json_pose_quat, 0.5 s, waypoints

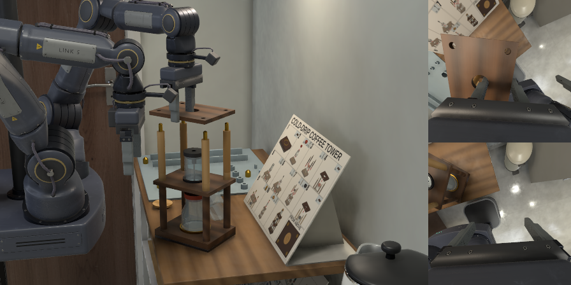R 241 -336 293, 0 0 -100, -20 -98 0, 110. L 377 -154 342, 0 0 -100, -71 -71 0, 49. Base. Camera 172 -1631 712, 18 94 -28, 98 -19 -1
{"right": {"position": [0.241, -0.336, 0.293], "rotation": [0.001, -0.995, 0.102, 0.000], "gripper": 0.110}, "left": {"position": [0.377, -0.154, 0.342], "rotation": [0.000, 0.924, -0.383, -0.001], "gripper": 0.049}, "base": [0.000, 0.000, 0.000]}

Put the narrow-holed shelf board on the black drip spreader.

{"left": {"position": [0.377, -0.154, 0.329], "rotation": [-0.003, 0.924, -0.382, 0.001], "gripper": 0.038}}
